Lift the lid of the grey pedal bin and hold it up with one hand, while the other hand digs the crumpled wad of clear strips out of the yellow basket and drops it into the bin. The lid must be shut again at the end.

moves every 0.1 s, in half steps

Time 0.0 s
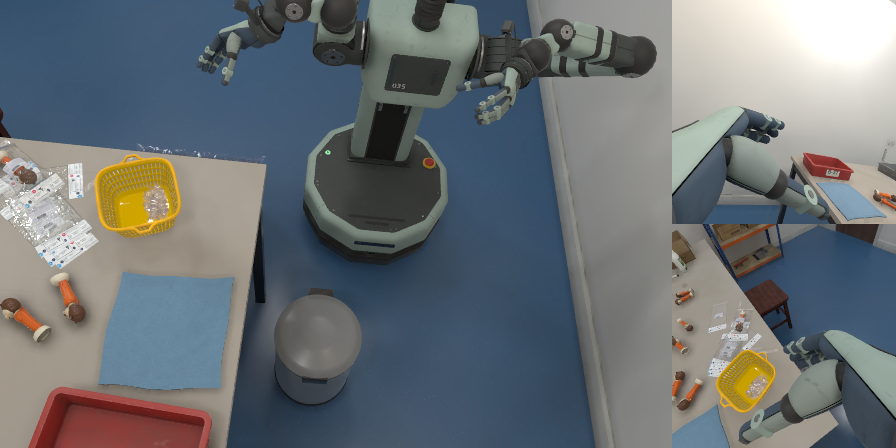C560 R460695438452558434447541574081t513490603i518589604m503590605r489590602e521679503 L581705439407525474485537592081t513510603i518411604m503411605r489410602e686716488

R500500503 L500498503
Lt506497501i500497499m500499500
Lt531478501i501492497m500492499r500497499
Lt549452489i503479488m500481496r499489496
Lt543430472i504473481m500470487r497477487
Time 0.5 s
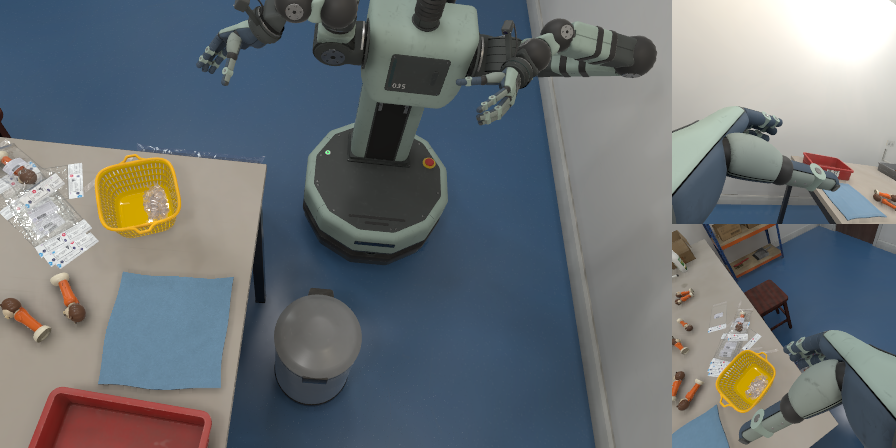C560 R460696439452558434447540574081t513490603i518589604m503590605r489590602e521679503 L581705439407525474485537592077t542492604i519403601m503402604r489406601e687716488

Lt510425460i504477481m500471483r496474483
Lt489446469i502486486m500484489
Lt483471483i501495494m500492493
Lt489489493m500496495r499496496
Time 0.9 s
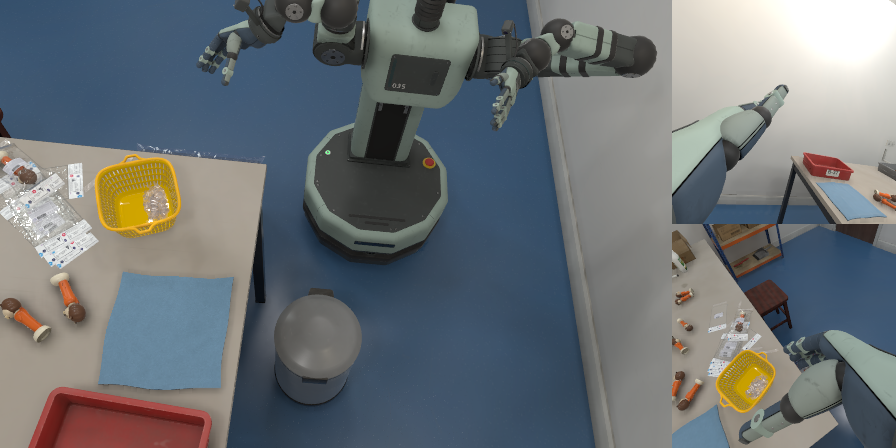C560 R460696439452558434447540574081t513490603i518589604m503590605r489590602e521679503 L581705439407525474485537592027t555418565i522381584m503375589r485381585e687716488

Lt492495498i500499499
R498502501 L498504501i500499499
R498514501e500516497 L498514501e499514498
R500528503e500532497 L498528501i500499499m501500500e499530498
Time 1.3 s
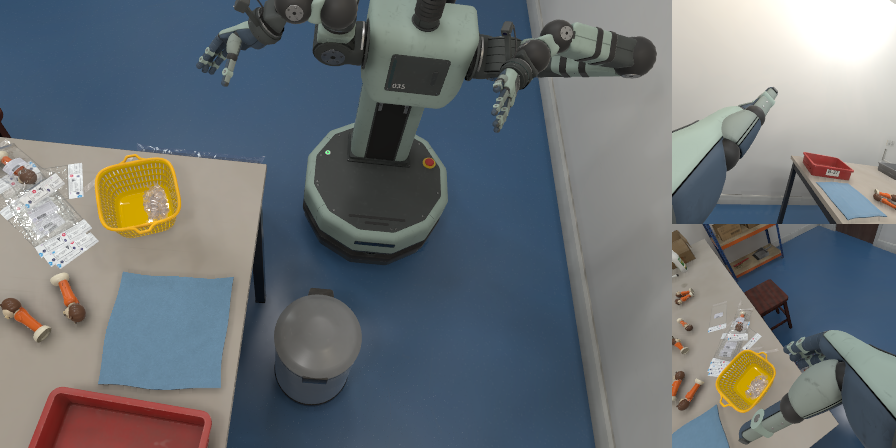C560 R460697438452558434447541574081t513490603i518589604m503590605r489590602e521680503 L581706439407525474485537592024t547413563i522381583m503372585r485378582e687718488

R500540503e499542498 L500540503i500499499e500542500
R498550501e495542504 L500548503m500500501e502546499
R498554504e494540505 L500552503i500499499e502546499
R498546504e497542503 L498546501i500499499e500544497
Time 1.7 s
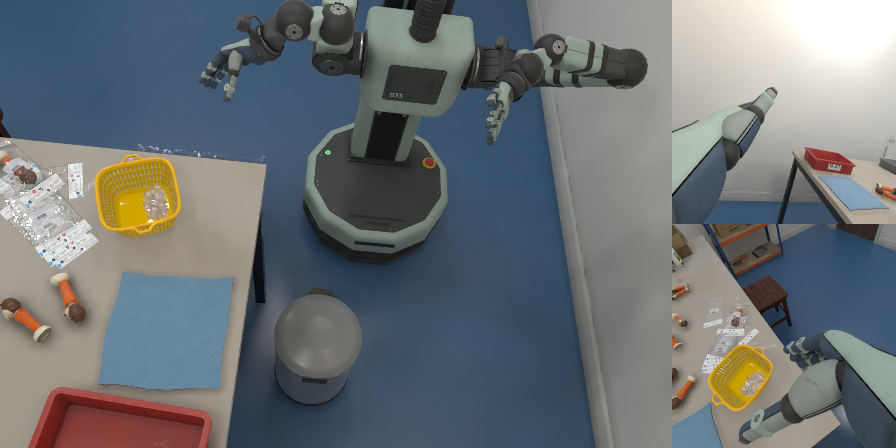C560 R460707438452558434447540574081t513490603i518589604m503590605r489590602e520689504 L581716439407525474485537592025t547413563i522380582m504371586r485378582e687727488

R500540503e500542497 L498540501e499542498
R498540501e502542496 L500538503e499542498
R498540501e500542497 L500540503i500500499m500500499e500542500
R500538503e500542497 L500540503e500540500
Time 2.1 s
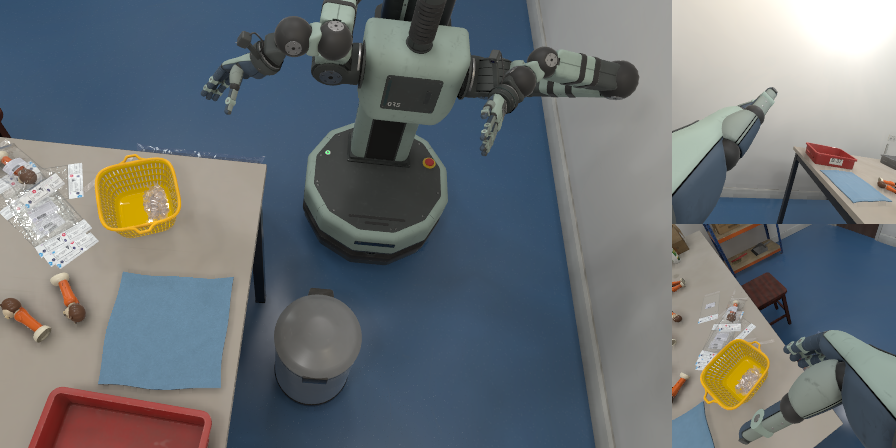C560 R459716438452558434447540574081t513490603i518589604m503590605r489590602e520698504 L581725439407525474485537592025t547413563i522379582m503372586r485378582e687736488

R500540503e500542497 L498538501e499540498
R500540503e500542497 L498538501i500500499m500499500e499540498
R498540501e500542497 L498540501i500500499e499542498
R498538501e502542496 L498538504e500540500
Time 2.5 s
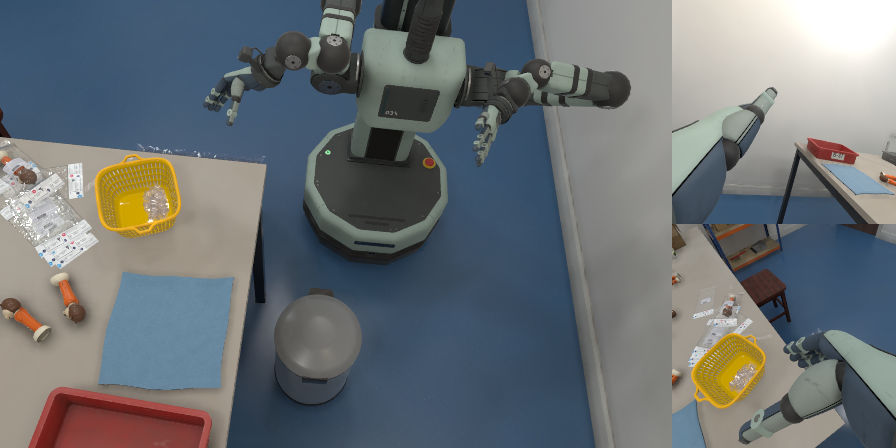C560 R460725438452558434447541574081t513490603i518589604m503590605r489590602e520706504 L581734438407525474485537592024t547413563i522382585m503370585r485378582e687745488

R500530503e506544492 L500530503i500500499e498538501
R500516503e508532491 L500516503m500500499e497526500
Re503514495 Li501496496m500501500
hold
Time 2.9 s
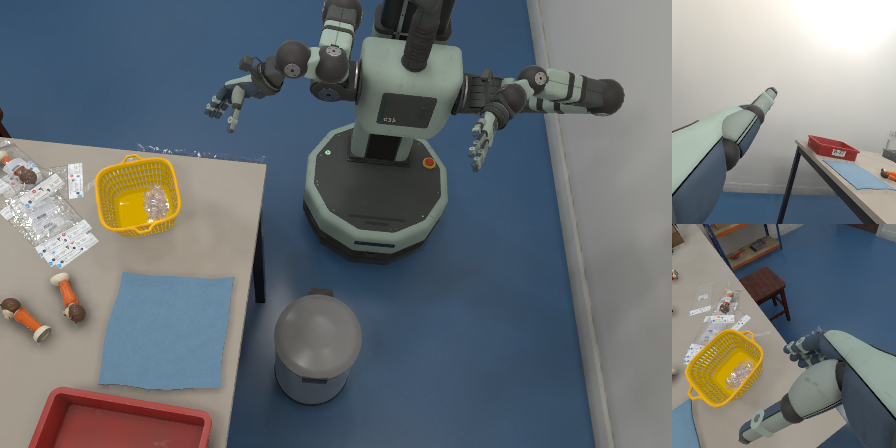C560 R460729438452558434447540574081t513490603i518589604m503590605r489590602e521713502 L581738439407525474485537592023t547413563i522383586m503371586r485378582e686750488

hold
Li500498497m500499500
Li500499499
R494502500502498499500 L490512495499502496500
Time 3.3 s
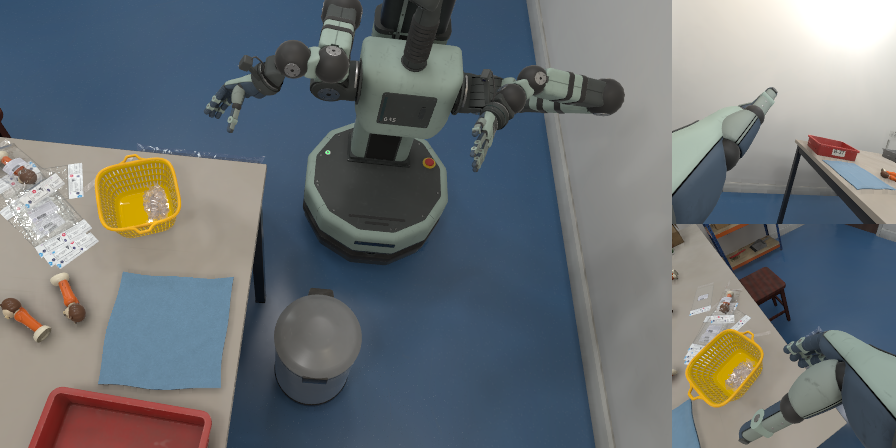C560 R460729438452558434447541574081t513490603i518589604m503590605r489590602e521712503 L581738439407525474485537592025t547413563i522381583m503370585r485378582e686750488

R486506496504494499500 L474534483501506489500i500500499m500500499
R478512490510490499500e496504490 L460558471501510483500i500499499m500501500
R471514488513488500500e501506486 L450576467502514477500
R470514486514486498500e498506486 L450588469500514476500m500501500
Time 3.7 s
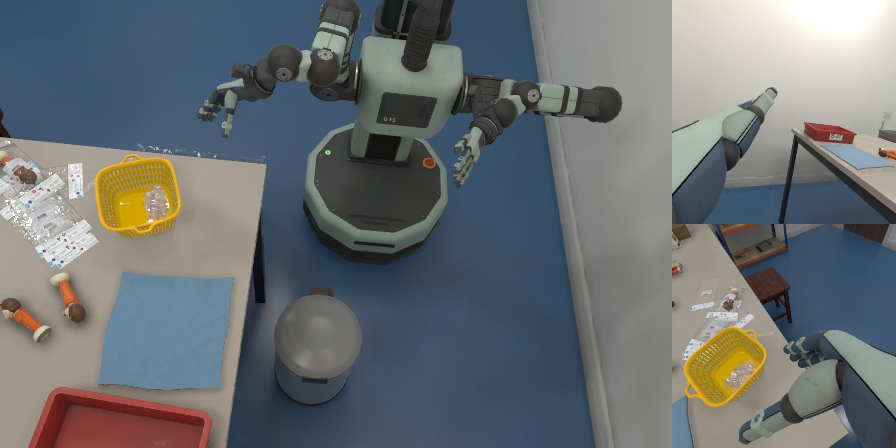C560 R456731436457562435442536573081t513490603i518589604m503590605r489590602e520713501 L574750433409536481496537593024t547413563i523379582m503373588r485378582e683751481

R468514488513484497500e490504488 L451590477499514477500m500501500
R467514489513484497500e484506487 L453592482497514479500m500501500
R465514490513484500500 L453594485497512479500m500496495
R465516490513482500500 L457596490497510479500
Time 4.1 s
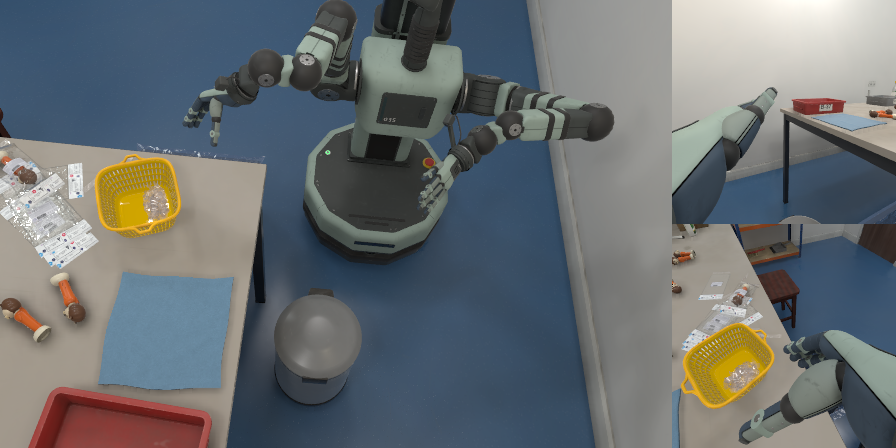C560 R449734433465570437434530569081t513490603i518589604m503590605r489590602e517714498 L564770429415551489511538592022t547413563i523379582m503376592r485378582e676754470

R467516492513482500500 L458596494496510480500
R467516492511482498500 L462598499494510481500
R468516491511482498500 L462600501494510481500e463540450
R469516492513484500500 L464598504494508481500e459544453
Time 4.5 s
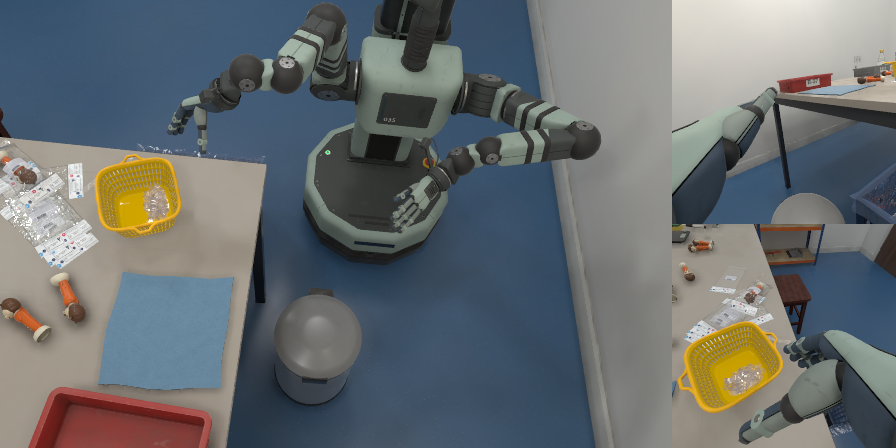C560 R442738431474576440426524562081t513490603i518589604m503590605r489590602e512715496 L555792428422562493524539589024t547413563i523379582m503374589r485378582e668760459

R468514493513484500500 L466600506494506481500m500501500e455548454
R468514493513482500500 L467600510493506482500m500497496
R468516493511482498500 L468600512493506482500m500497496
R469516495511482498500 L468600515493506482500
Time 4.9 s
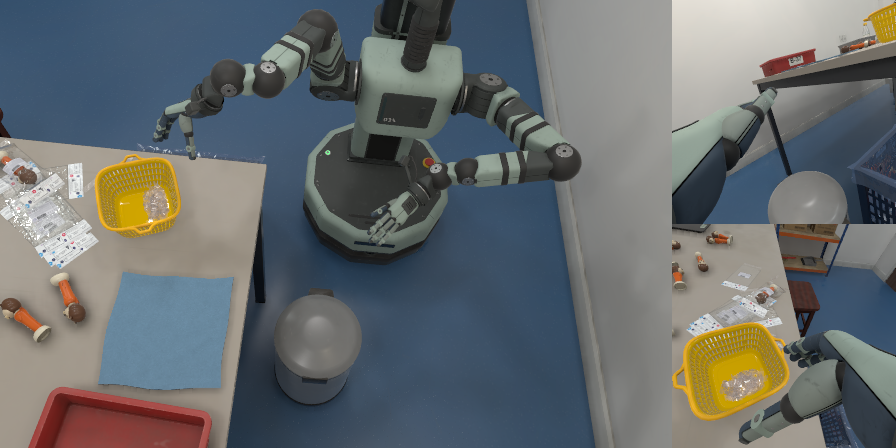C560 R435742429482582445418519555081t513490603i518589604m503590605r489590602e507717493 L548814430431572494533539586023t547413563i523379582m503374590r485378582e659770450

R471516494511482501500 L469600516491506484500
R471516494511482501500 L470600518491504484500
R471516494511482501500e487510490 L473600518491504484500e452572481
R471516494511482501500e473516484 L473600521491502484500
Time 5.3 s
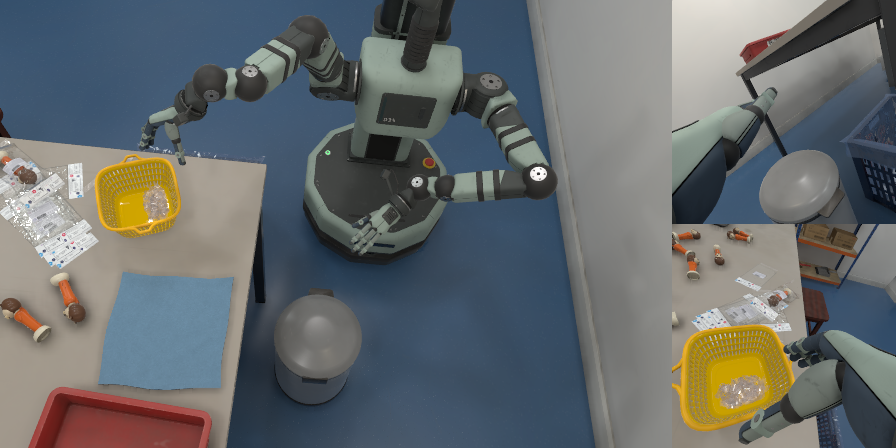C560 R429746428489586451412515545081t513490603i518589604m503590605r489590602e503719491 L542835433440580491541540582024t547413563i523379582m503374589r485378582e648783445

R474514494511480501500 L474602522490502485500
R471516494510482499500 L473600524490502485500
R472516495510482499500 L473600524488500484500
R476512494508484501500 L476598524487498485500e427562505
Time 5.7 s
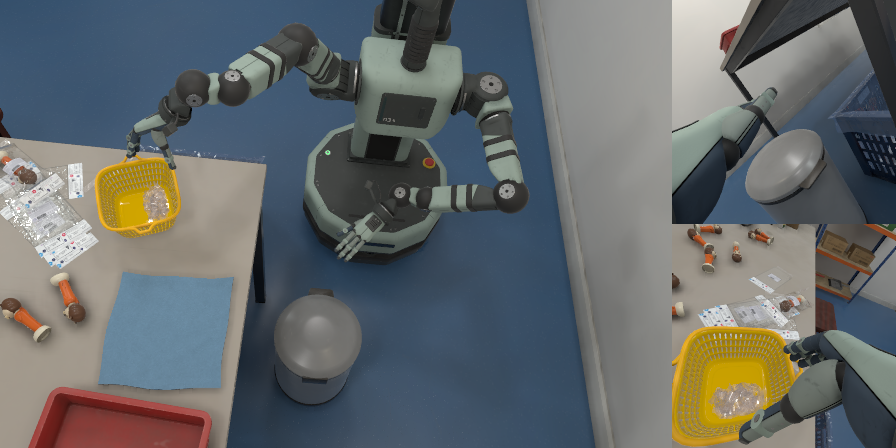C560 R423750426496590457406512533081t513490603i518589604m503590605r489590602e497723488 L536858438450585486546540579024t547413563i523379582m503374589r485378582e635797443

R479512494507486502500 L477596525487498485500
R485508495507488502500 L480582523490498488500
R489506496506490500500 L483562517491498489500
R493504498503494500500 L491538511
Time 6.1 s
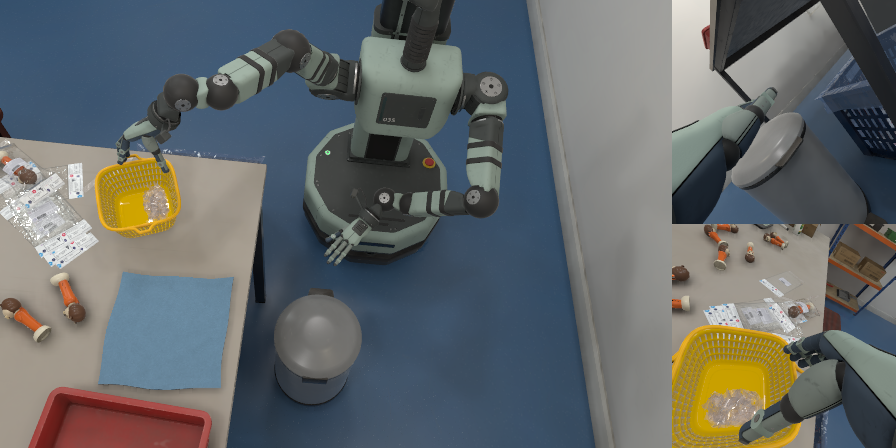C560 R419752425499592462404510525081t513490603i518589604m503590605r489590602e493726486 L532875442458588478549542576024t547413563i523379582m503374589r485378582e620807445

L497516505497500497500
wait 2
L501498502
hold
R503496503
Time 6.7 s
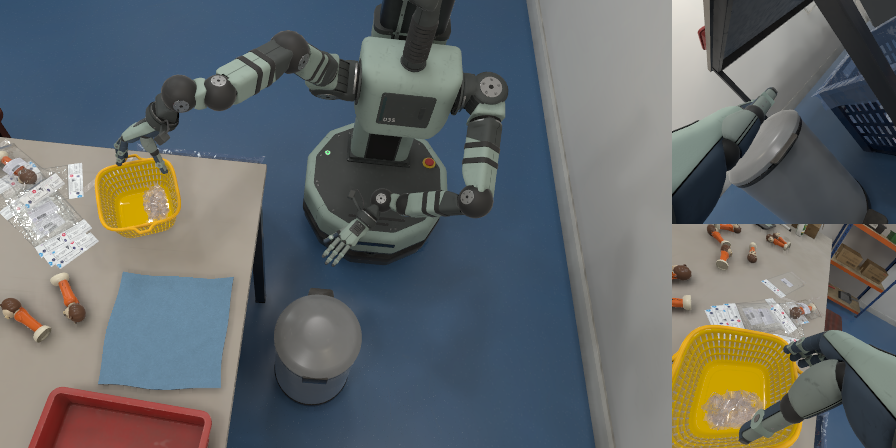C560 R418753425499593462403509524081t513490603i518589604m503590605r489590602e493726485 L531878443460589477550542576024t547413563i523379582m503374589r485378582e618808446

R505496503 L503500503
R505496503
L501498502
hold
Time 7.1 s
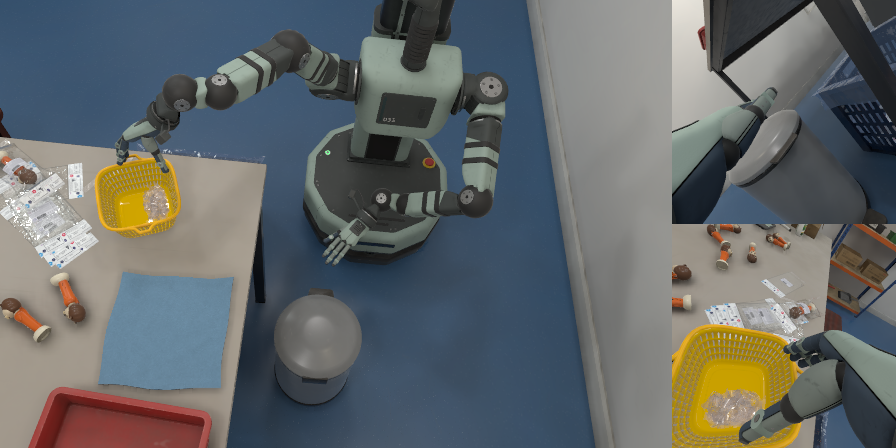C560 R418752425499592462403509524081t513490603i518589604m503590605r489590602e493726486 L532878443460589477550542576024t547413563i523379582m503374589r485378582e618808446

hold
L500526497497500500500
L498556491494502500500e482534516
R501498502 L497578487493504498500
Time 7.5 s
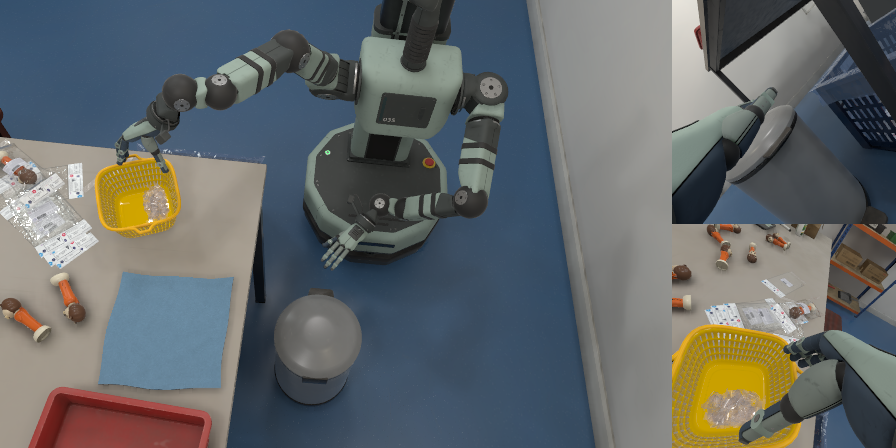C560 R418753425499592462403509524081t513490603i518589604m503590605r489590602e493726486 L531886441460588476551544574024t547413563i523379582m503374589r485378582e616812448

L498586486490504498500
L497584484490504498500
L496576483489504496500
L496564480489504496500
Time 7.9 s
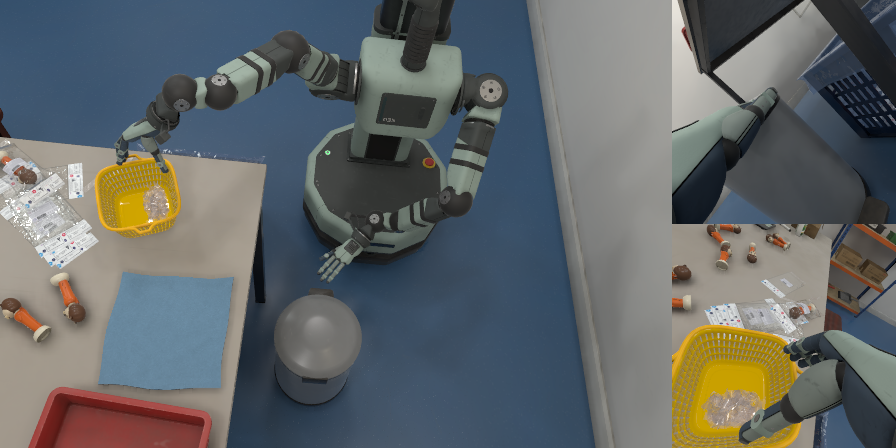C560 R418752425499593462403509524081t513490603i518589604m503590605r489590602e493726486 L530903438461587470554548569024t547413563i523379582m503374589r485378582e610822454

L493550477487504498500
L491532471489504496500
L489520469490504498500
L491510471493502498500
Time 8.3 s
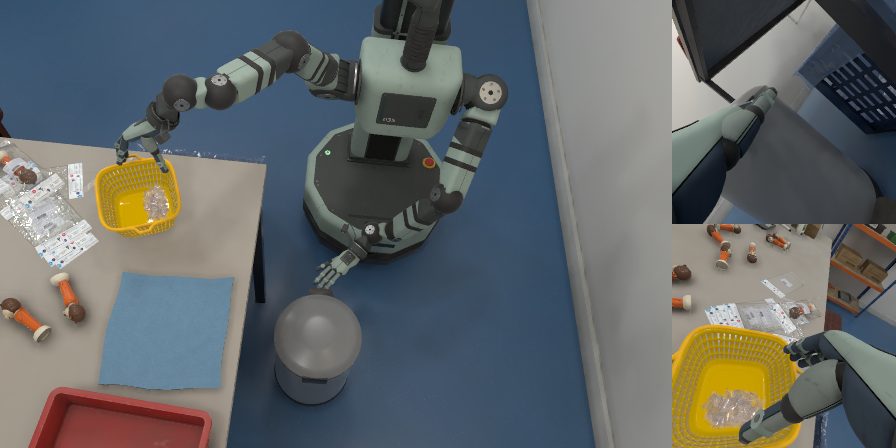C560 R418752425499593462403509524081t513490603i518589604m503590605r489590602e493726486 L528910432461586465557552564024t547413563i523379582m503374589r485378582e606829460

L490500477493502498500
L494478487e503490492
L500458494497504500500
L506432492500508500500
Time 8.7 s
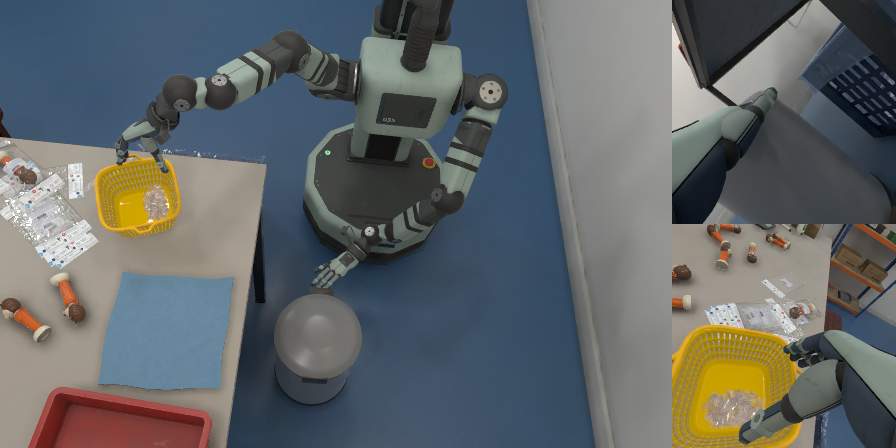C560 R418752425499593462403509524081t513490603i518589604m503590605r489590602e493726486 L527905429461585464559553561024t547413563i523379582m503374589r485379583e606827458

L508412488498514501500r500501500
L509400479498516501500
L508398472498516501500r500499498e536410453
L507398462498516501500r500496496
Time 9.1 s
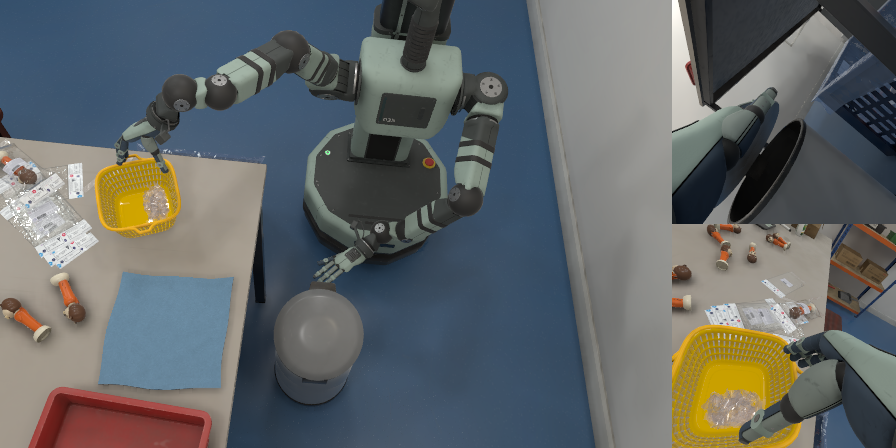C560 R418752425499592462403509524081t513490603i518589604m503590605r489590602e493726486 L529884424457584468565554553024t547413563i523379582m503374589r485381584e612809447

L509402455498518501500r500496496
L508406445498518501500
L507410438498516501500r499497497
L506416431500516500500
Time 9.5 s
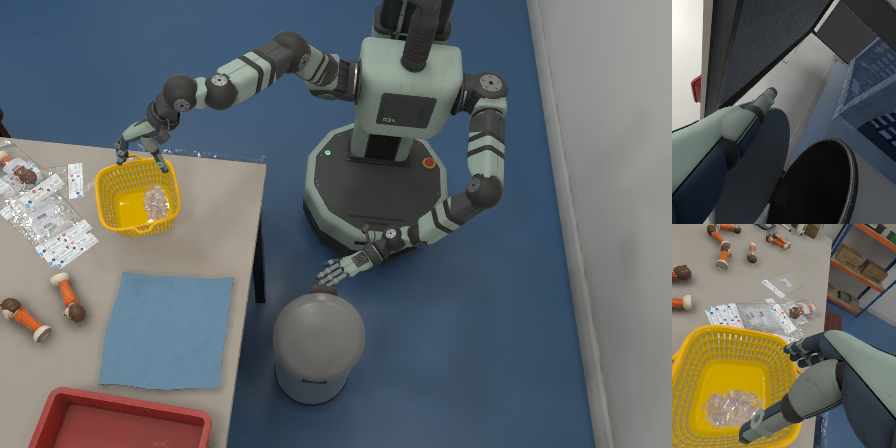C560 R418752425499593462403509524081t513490603i518589604m503590605r489590602e493726486 L530865412453584473571554544024t547413563i523379582m503374589r486378582e618790442

L506422424500518500500r499498497
L506428418497516500500r499498497
L507438420497514500500
L505454432498512501500
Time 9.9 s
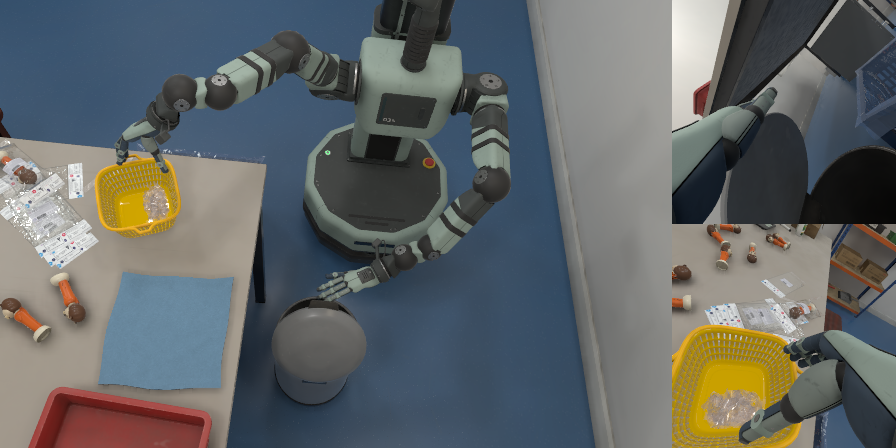C560 R418752425499592462403509524081t513490603i518589604m503590605r489590602e493726486 L531851395451584478577554535024t547413563i523379582m503374589r486379583e619781442

L504468449498510501500
L502484475
Lr499497495
Lr499497495
L501498502r499497495
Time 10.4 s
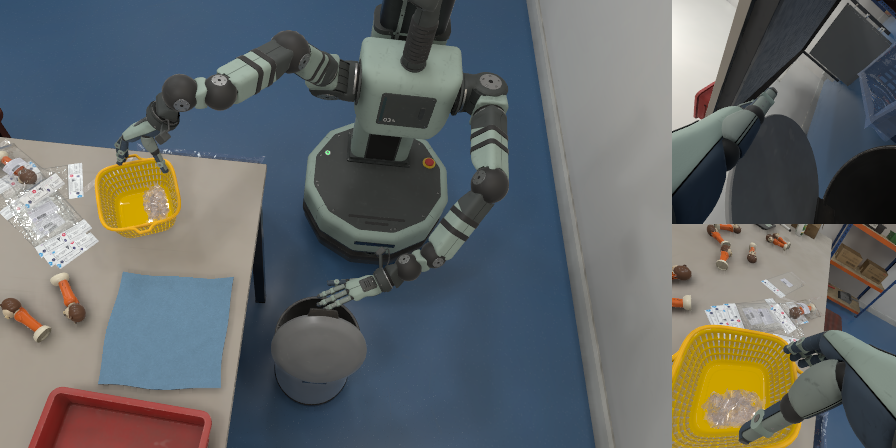C560 R418752425499592462403509524081t513490603i518589604m503590605r489590602e493726486 L531849390450584479577554532024t547413563i523379582m503374589r485379583e619782442

R501502502t500502501i500498501m500498500r500498500 Lr499497495
R503520497502498499500t500505501i500495501m500495500r500495500 Lr499497495
R505542490503498497500t500504501m500495500 Lr499497494
R505560485505498496500t500504500i500495500m500495500r500495500 Lm500501500r499497494
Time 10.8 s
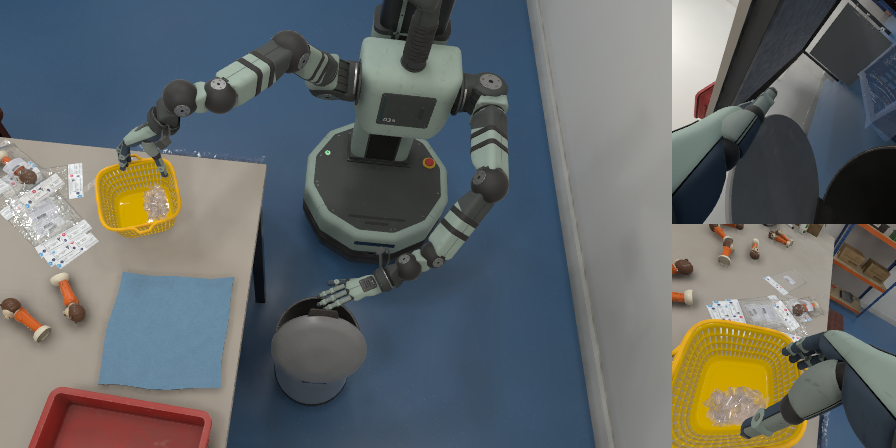C560 R419757424501593463403510523079t513494604i518584605m503586605r490586602e493726486 L531848390450584479577554532024t547413563i523379582m503374589r485378582e619782442

R504572480506496495500t500506500i500495500m500495500r500495500 Lm500497496r499497494
R504574480508496493500i500495500m500495500r500495500 Lr499497494
R504570483506496492500t500506500i500495500m500495500r500495500 Lr499497492
R504558486505496493500t500506500i500495500m500495500r500495500 Lm500497496r499497492
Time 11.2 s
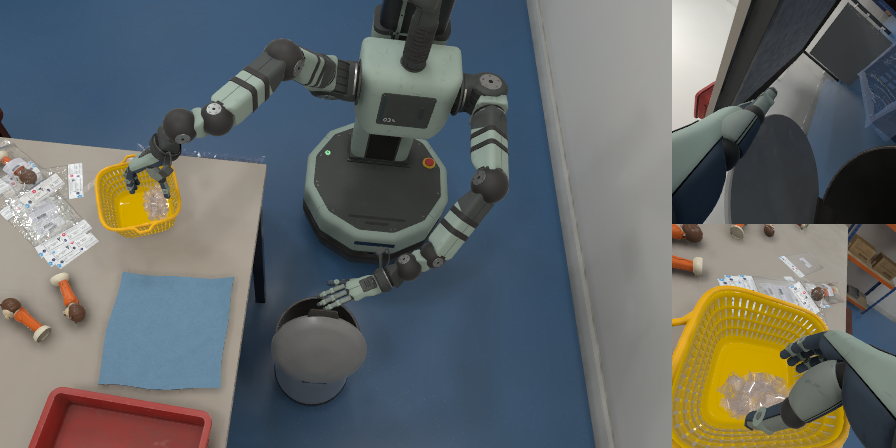C560 R419773419506594468403514521067t513500604i518578605m503580605r490580602e490730483 L531849390450584479577554532024t547413563i523379582m503374589r485376579e619782442

R505546490505498496500t500506500i500495500m500495500r500495500 Lr499497492
R505532493503498497500t500506500i500495500m500495500r500495500 Lm500501500r500499496
R503522497t500506500i500495500m500495500r500495500 Lm500497497r500500499
Rt500505500i500495500m500495500r500495500 Lr500502504
